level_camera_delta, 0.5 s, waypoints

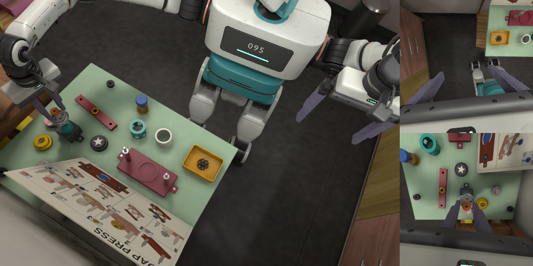R -342 748 393, 0 100 0, -63 0 -77, 34. L 366 539 280, 0 100 0, -93 0 37, 128. Camera 1758, 11 90 42, 99 -12 0

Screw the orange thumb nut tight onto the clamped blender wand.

R500500500500375500500
